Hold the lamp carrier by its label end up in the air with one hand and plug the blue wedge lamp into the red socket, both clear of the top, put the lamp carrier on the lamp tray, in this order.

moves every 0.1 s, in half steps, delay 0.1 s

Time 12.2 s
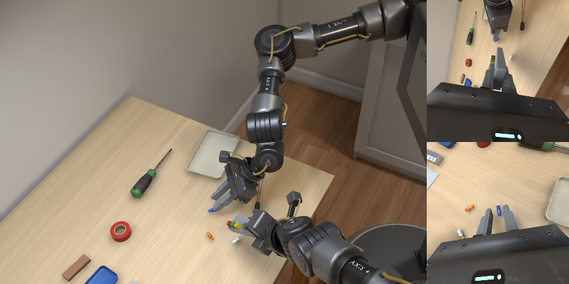C546 R478779458432572487481500598024e524707527 L500751419455568558567569471015e561677330

R494526499
R493526500
R496522501
R497514500
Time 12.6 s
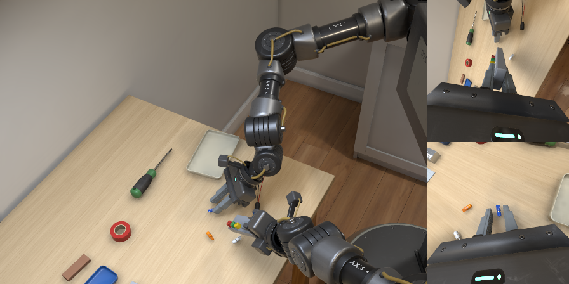C546 R477783457432572487481500598024e524709527 L500751419455568558567569471015e561677330

hold
hold
R501500502
hold
hold
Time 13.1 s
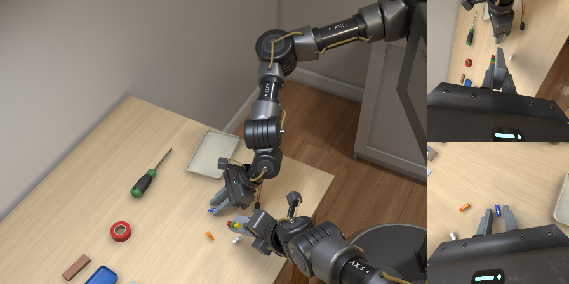C546 R477785457432572487481500598024e525710527 L500751419455568558567569471015e561677330

R500500500500502500476
hold
hold
hold
hold
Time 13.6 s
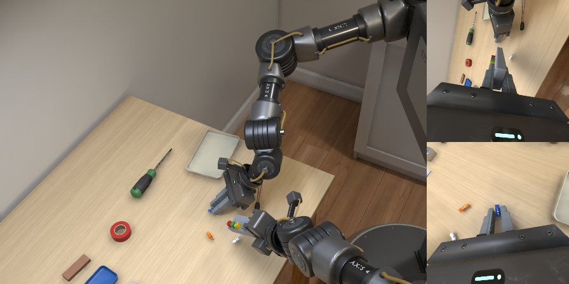C546 R476785457432572487482500598009e525711526 L500751419455568558567569471015e561677330

hold
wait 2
R500486500
R501470502
R501450504498504497500
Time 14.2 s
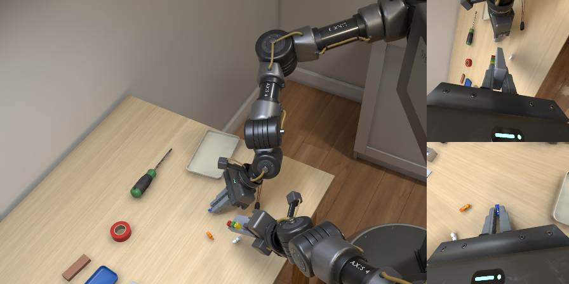C546 R476784457432572487482500598009e525710526 L500751419455568558567569471015e561677330

R504440509495508494500
R507444520490522483500
R511456532483536470500e493458500
R514470542478548459500e493444500
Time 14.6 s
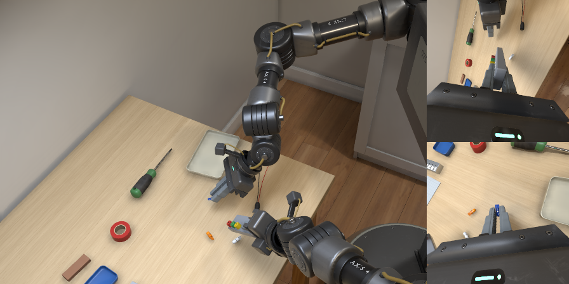C546 R478773460436576489491506599009e524706528 L500751419455568558567569471015e561677330

R516478548476556453500e492430506
R520482550473560450500e493428518
R518482551472562449500e495432524 L501500504
R517482550472560449500e499438533 L499500518e496498501
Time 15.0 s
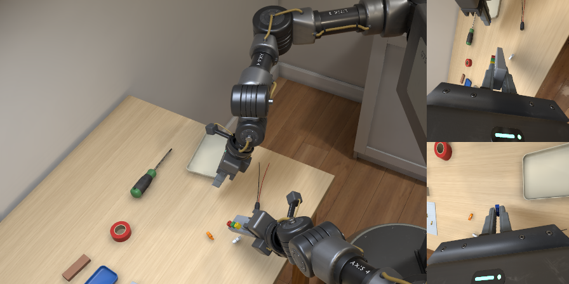C546 R481769469458591494531520593009e522694529 L500751419455568558567569471015e561677330

R513482548472560449500e502452536 L500500540e472496526
R510480547472560449500e502464540 L498500571
R508476544470560450500e503474545 L496498602
R506480545470560450500e504488546 L496500622
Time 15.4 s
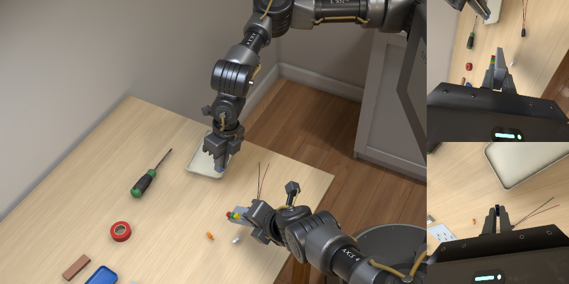C546 R483765478487598488570518569009e522684536 L499751428455568558567569471015e556676335

R502478543470560450500e503502548 L497500631
R499478543472558451500e503510545 L497498631
R498476541472558451500e506508542 L497498631
R495476541472558451500 L497500631
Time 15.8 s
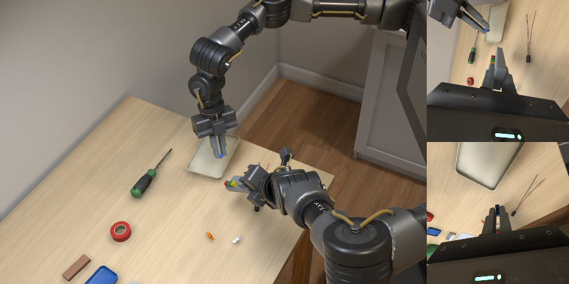C546 R483761486511594469594500533009e523683545 L498751453455568558567569471015e541674354

R491474542472560451500e508518541 L497498631
R488474541472560451500e507522540 L496498627
R485476541472558451500e508526538 L498498616
R481474539472558451500e510528540 L500500592
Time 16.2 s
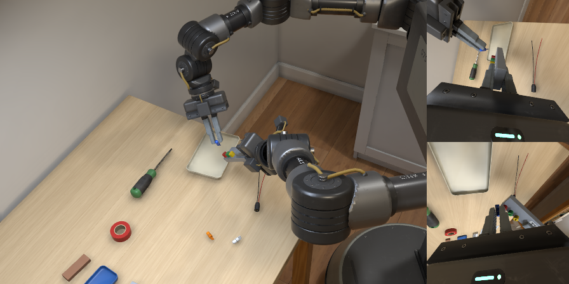C546 R481756494522581445596471497009e524686553 L498751478455568558567568471015e530673378

R478474538472558451500e512532546 L501500562
R477472537473556453500 L498496531
R482482533475552456500
R492494523481540467500e524544557
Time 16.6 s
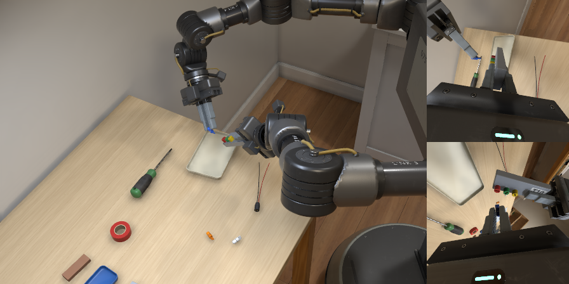C546 R477751501520561424575440472009e527692561 L497751489455568558567569471015e528674392

R505510511486528478500
R520522497492514489500
R530530490
R526526488
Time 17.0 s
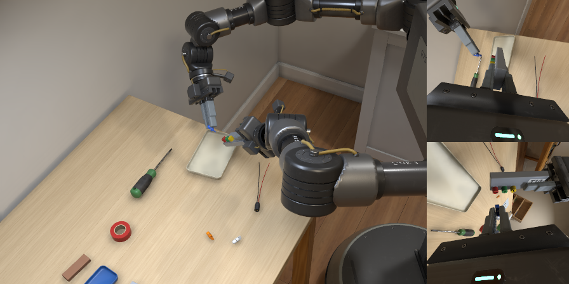C546 R479754503514552416560428466009e531701571 L497751489455568558567569471015e528674392

R518518491
R509508496
hold
hold
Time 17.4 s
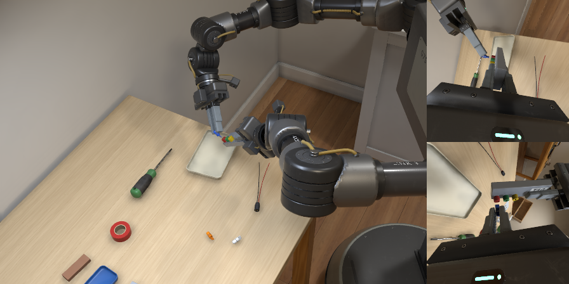C546 R482757502514552416560428466009e534707575 L497751489455568558567569471015e528674392

hold
R504502499497496502500
R509502498492492503500
R509504498
R508506497
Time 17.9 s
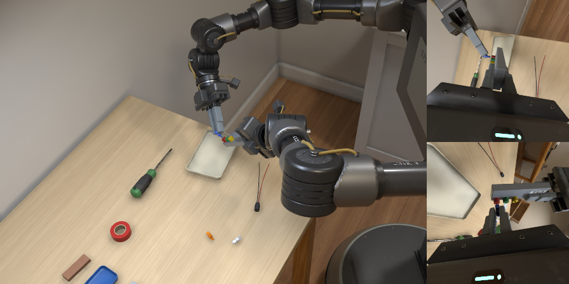C546 R483757502516550415562428470009e534707575 L497751489455568558567569471015e528674392

R508508497500498500500
R509508496
hold
hold
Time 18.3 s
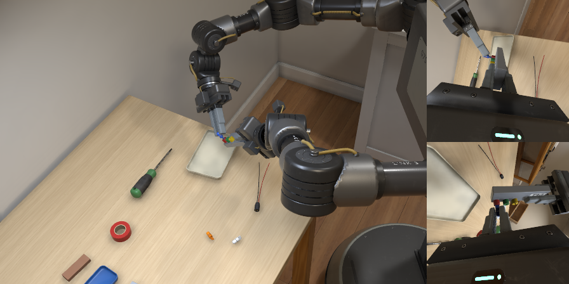C546 R484758501517549415563428471009e534708575 L498752489456569558567568470015e528674392

R503502498
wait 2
R505504496 L497496502504498505500
R508506497 L497496502505498506500
R511510495 L497496502506498508500
R512510493 L495494504506498508500
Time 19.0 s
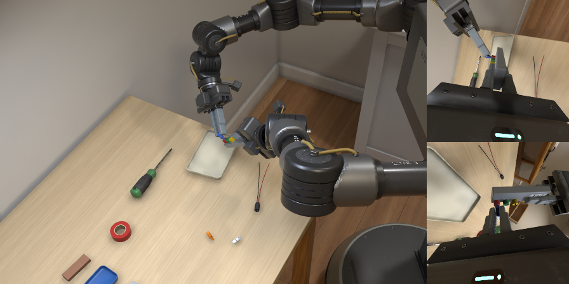C546 R484759501517549415563428471009e534709575 L498752489455569558567568471015e528674392

R512512493 L492494503506496508500
R514512495 L491492504509496508500
R514512495
hold
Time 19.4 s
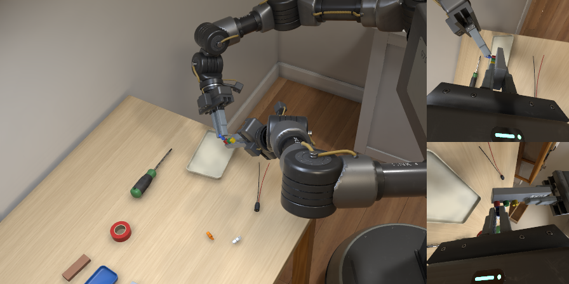C546 R485760501516549414563428471009e535710576 L498752489455568558567569472016e528675392

R508504494 L491488504503498508500
R503500498 L491488504502498506500
R499496498 L491488504501500502500
R497496500 L492492503500500500500
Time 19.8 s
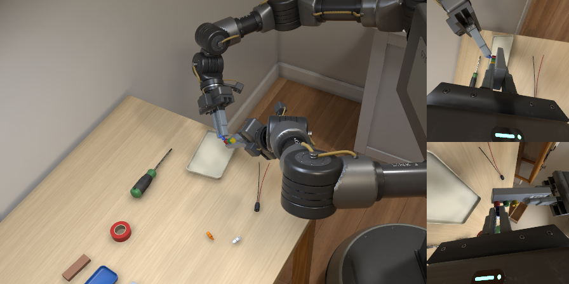C546 R485760501516549414563428471009e535710576 L498752489455568558567569471016e528674392

R497496500
hold
R500498500
hold
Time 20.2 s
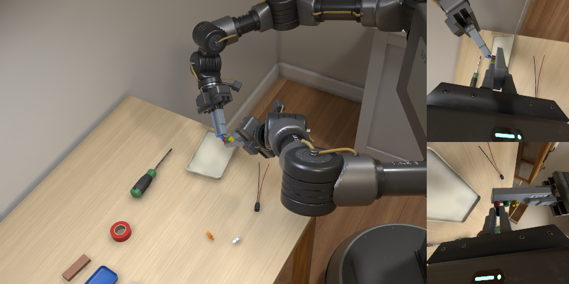C546 R485759501517549415563428471009e534709575 L498751489456569558567568471015e528674393

hold
hold
R505502496 L500498500502500503500
R508506497 L498498501504498505500
R509508496 L498498501505498506500
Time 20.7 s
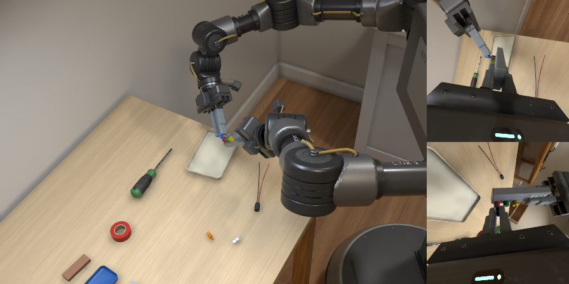C546 R485759501517549415563428471009e534709575 L498751489455568558567568471015e528674392

R511510495 L495496504506498508500
R512512493
R514512492 L491492504509496508500
R517514493 L491490504510496510500
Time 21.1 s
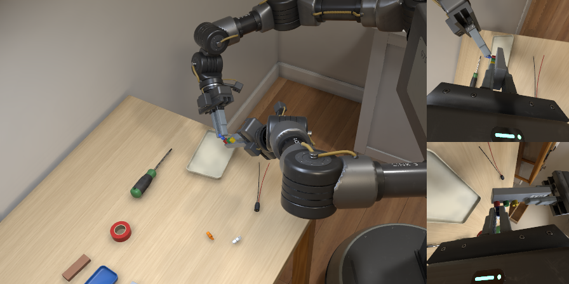C546 R485760501516549414563428470009e535710576 L498752489455568558566569471016e528675392

R518516491 L489490505509496513500
L488488507
hold
R506504495 L488488507505498506500
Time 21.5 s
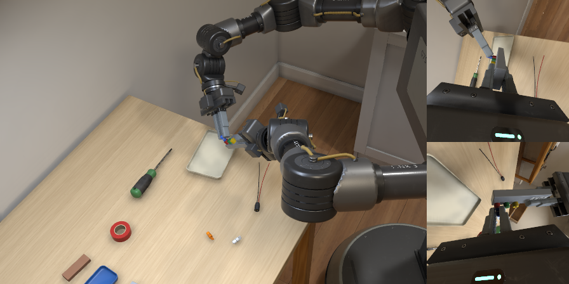C546 R486761500515549414563428470009e536712577 L499753488454566559566570472017e528676391

R502498499 L489488505501498502500
R497492500 L490488503500498500500
R493490500 L494492502500500500500
R494492502
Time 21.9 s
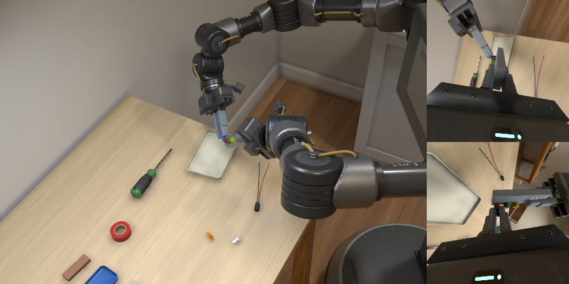C546 R486760500516549414563428471009e535710576 L498752489455568558567568471016e528675392

R496494501 L497498500
L500500500500500500500
R500498500
hold
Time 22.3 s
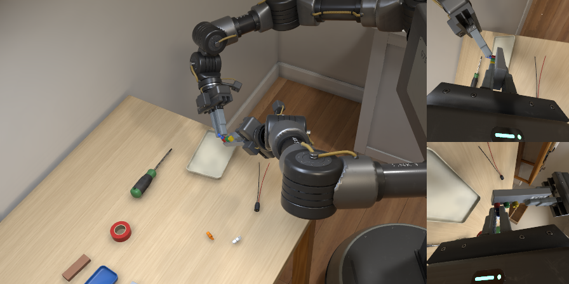C546 R485759501517549415563428471009e534709575 L497751489455567559567569472015e528675392

hold
hold
R500498500500500500510
R500498500500500500509
hold
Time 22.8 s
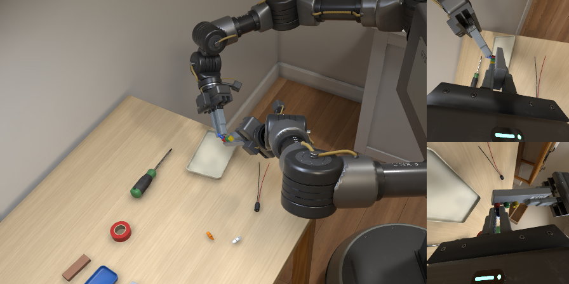C546 R485759501517549415563428471009e534709575 L497751489455568558567569472015e528675392

hold
R497496502
R491490504
R487482502499494506500 L500498497497500502500
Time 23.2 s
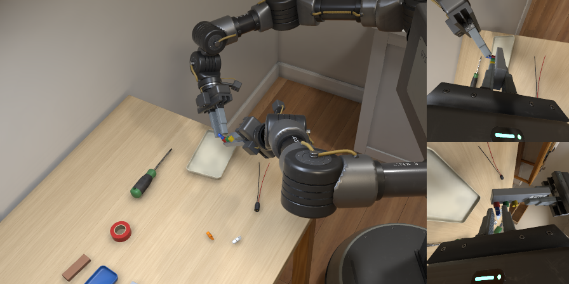C546 R485759501517549415563428471018e534708575 L497751489455568558567569471015e528675392

R483476500499482516500 L499498496492500506500
R488476497497466530540 L498496494485502511500
R496478491498452544540 L496496491479504515500
R505486484499442556540 L495496486473504517500
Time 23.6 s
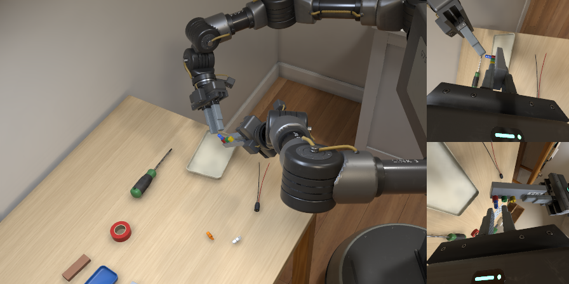C546 R482754501523551417575436482024e528698565 L497751488452569554563570466015e528671396

R509490481502438563533 L497496485470504520500
R510492483503440568500 L496494488470504520500
R508492487505442571500 L496494488468504521500
R506492488508448571500 L496496488470504520500
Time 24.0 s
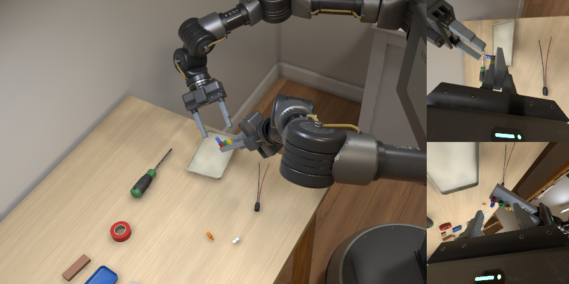C546 R483753498531561427594468513064e526689560 L496750486446572544554569453015e529665403

R503492488510452575500 L496496488471504521500
R503492488512458573500 L496496488473504520500
R503492490514462574500e523454545 L497496490473504520500e517474560
R502494489514468569500e524460542 L497496490473504517500e517478560
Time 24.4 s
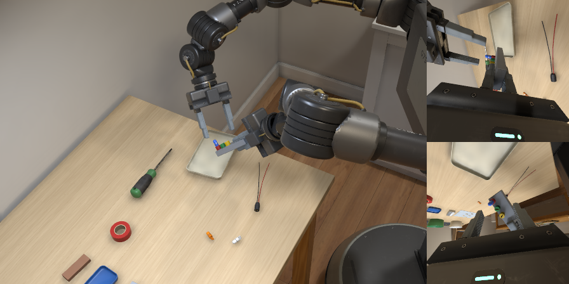C546 R484751496519578440589512544064e529680566 L495750483437571531543565438015e531660414

R504496485512474563500e520470535 L498496491476504515500e513490548
R506504478510482550500 L497498492482502513500e504506529
R512516469506490532500 L498500494489502508500e498514514
R514526462505496516500 L498500497494500505500
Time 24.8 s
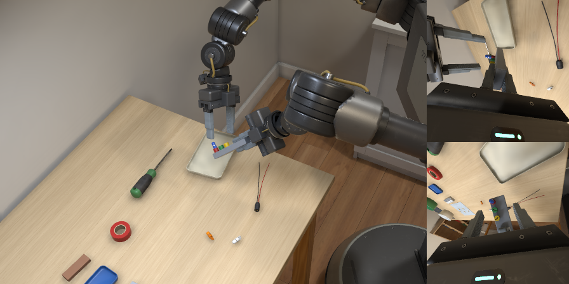C546 R485751493494585448567542561064e532674572 L495749482430568522535559427015e534658423

R518530460502498506500
R515524469
R510516480 L502500499
hold
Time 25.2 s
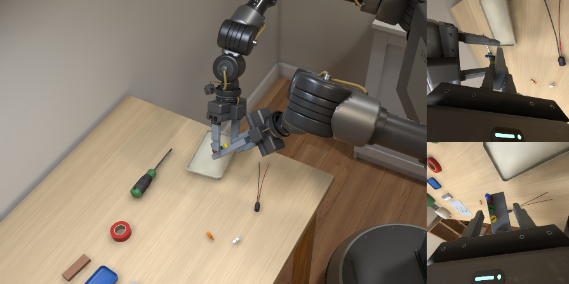C546 R488756486489586450563545563064e530677569 L494749481429568520534557425015e534659424

R501502494
hold
hold
hold
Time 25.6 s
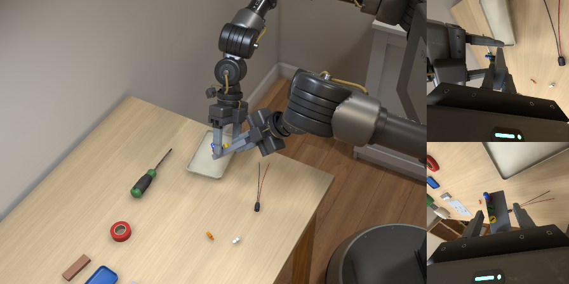C546 R488757484488586450563546563064e530677568 L495749481429568520534557425015e534659424

R501498502500500500466
hold
hold
hold
hold
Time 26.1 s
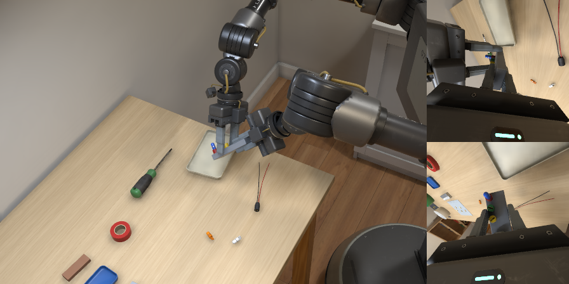C546 R488757485488586450563546563041e530677569 L495749481429568520534557425015e534659424

hold
hold
hold
L500500500500500500519
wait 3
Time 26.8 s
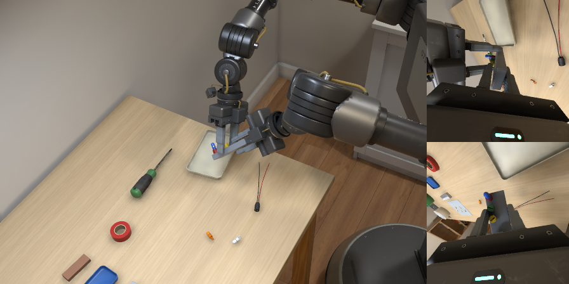C546 R488757485489586450563545563041e530677569 L495749481429568520534557425030e534659423

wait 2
R499500498 L504496499
R497504500 L510490497
R494506502 L522478493
R490510503 L535466490
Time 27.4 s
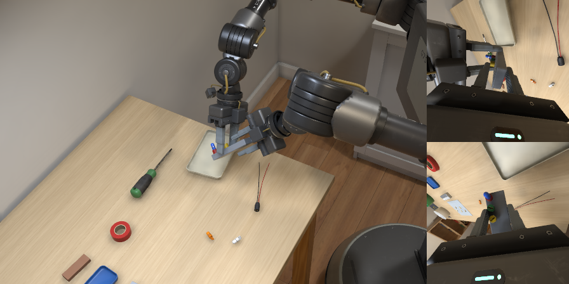C546 R488757485489586450563546563041e530677568 L495749481429568520534557425034e534658424

R486512505500496503500 L547456486
R486516508502488509500 L554448483
R483516515506474518500 L561442475
R484516519509456528500 L566436469
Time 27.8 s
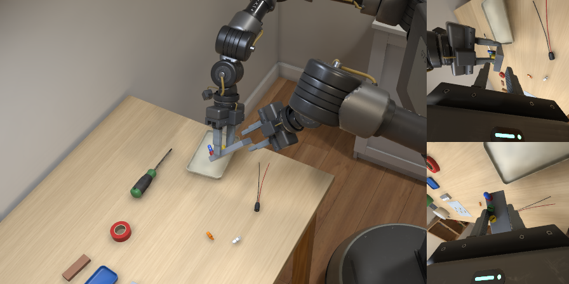C546 R485760485488586449559547565041e529679568 L503741479429568520533558425034e537650424

R482514523510440540500 L562442469
R483514525513428548500 L550454473
R483514527513422552500e503482500 L531472482
R481514529513420552500
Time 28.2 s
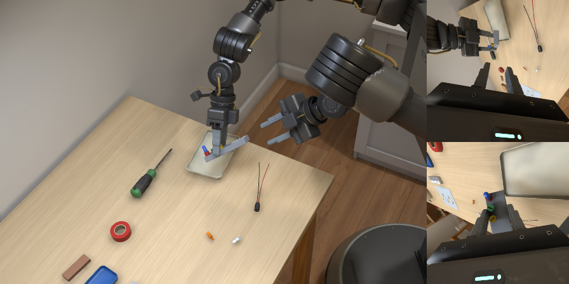C546 R482763490486586451520551583041e530678568 L515730473429567521533558425034e544638423

R481514529513422552500
R483516527513422552500e504508512 L500500500
R482514526513422552500e505516516
R483514527515422551500e505518516
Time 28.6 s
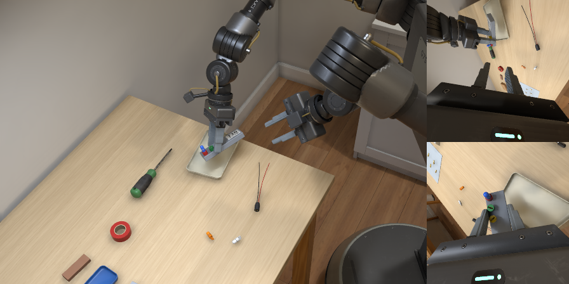C546 R478766495482585450458539582041e530676569 L517728472429568520534558425034e545636423

R483516525514426549500e505522516 L500498500
R487524522513434545500e503530515
R489534515509450536500e500530507
R495544511505468521500e497528500
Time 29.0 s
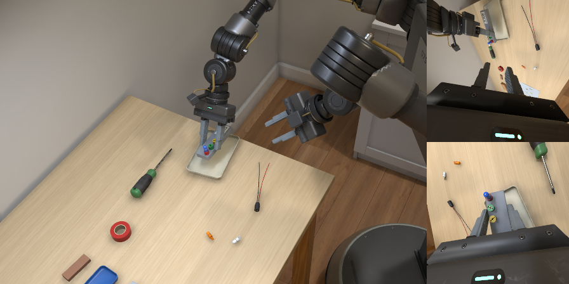C546 R475769500480583449415511552041e531681572 L517728472429568520534557425034e545636423

R499546506503484510500e495528494
R498538501e496530495
R500522500e500524503
R500510500
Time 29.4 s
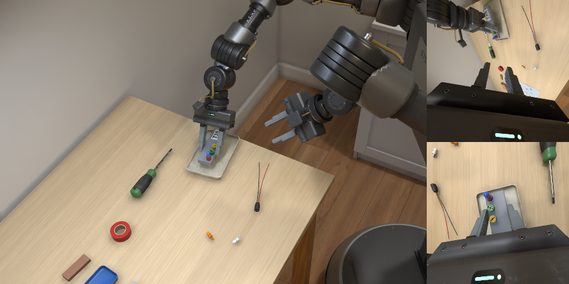C546 R474777501479583447408501538041e531686572 L517728472429568520534557425034e545636423

R500500500
hold
hold
R502508499
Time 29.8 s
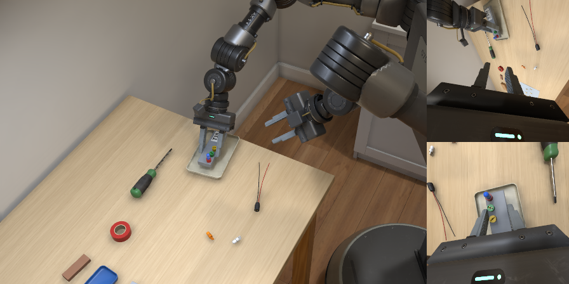C546 R474779501479583448408501539041e531688572 L517728472429568520534557425034e545636423

R502516499501498502500
R503524500
R500526500
R500520500
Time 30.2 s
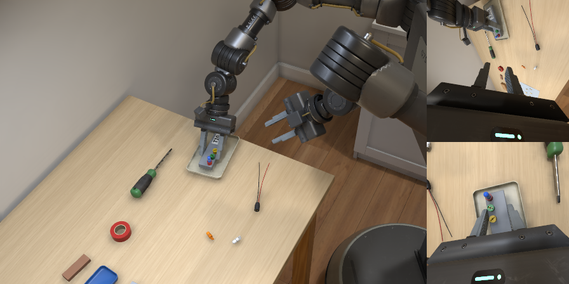C546 R475782501479583448407500538041e531690572 L517728472429568520534557425034e545636423

R500512500
R501504502
R501504502
hold
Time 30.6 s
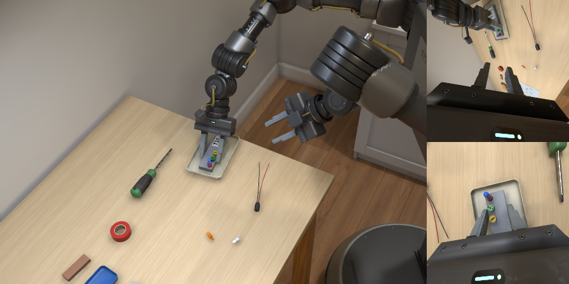C546 R474784501479583448407500538041e530692571 L517728472429568520534557425034e545636423

hold
R501504502502500499515
hold
hold
hold
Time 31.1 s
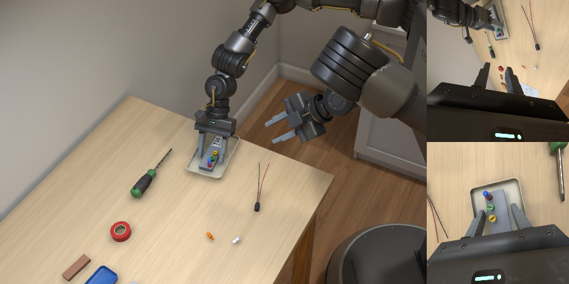C546 R474785501479583448407500538056e530692571 L517728472429568520534557425034e545636423

R500488500
R501472502
R503446508
R505422514
